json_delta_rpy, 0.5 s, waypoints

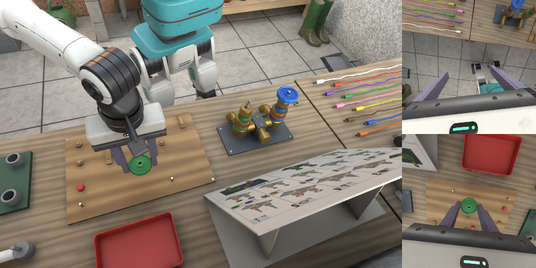R 506 -411 939, 0 -1 -100, -28 -96 1, 53. L 341 228 1179, 0 0 -100, 0 -100 0, 128. Base. Camera 771 -459 1429, -43 36 -83, 57 82 6

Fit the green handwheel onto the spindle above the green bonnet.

{"right": {"position": {"x": 18.8, "y": 185.1, "z": 76.6}, "rotation": {"roll": 0.3, "pitch": 0.2, "yaw": 0.0}, "grip": 0.33}, "left": {"position": {"x": 0.2, "y": 0.0, "z": 0.1}}}
